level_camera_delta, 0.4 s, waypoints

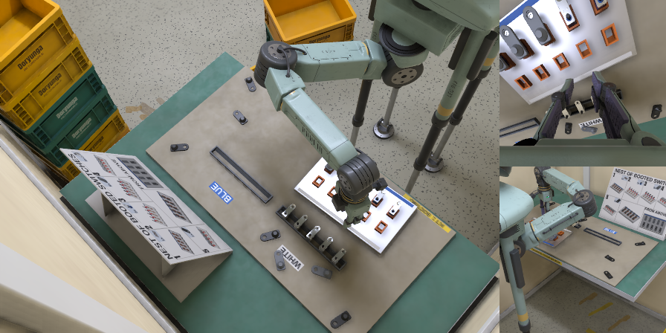R 150 1288 481, 0 100 1, 36 1 -93, 31. Base. Camera 1376, -7 90 44, 100 8 0

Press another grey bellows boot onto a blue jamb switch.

R455500417500550501500 B500500500
